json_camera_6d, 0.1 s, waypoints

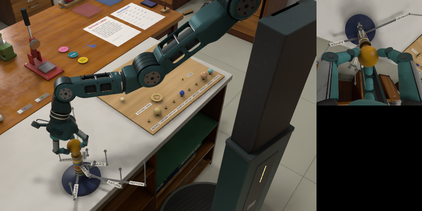R -295 134 1235, 13 58 80, 60 -69 40, 44, tips 0 -33 152, 25 15 151, -26 15 152. Base. Camera 1167, 2 -73 -69
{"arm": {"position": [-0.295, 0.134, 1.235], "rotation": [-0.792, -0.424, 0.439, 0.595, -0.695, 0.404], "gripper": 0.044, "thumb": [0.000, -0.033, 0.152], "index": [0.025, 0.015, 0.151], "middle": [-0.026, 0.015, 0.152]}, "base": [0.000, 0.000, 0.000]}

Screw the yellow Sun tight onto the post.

{"arm": {"position": [-0.295, 0.134, 1.235], "rotation": [-0.529, -0.591, 0.609, 0.829, -0.512, 0.223], "gripper": 0.030, "thumb": [0.000, -0.019, 0.147], "index": [0.008, 0.007, 0.144], "middle": [-0.008, 0.006, 0.144]}, "base": [0.000, 0.000, 0.000]}
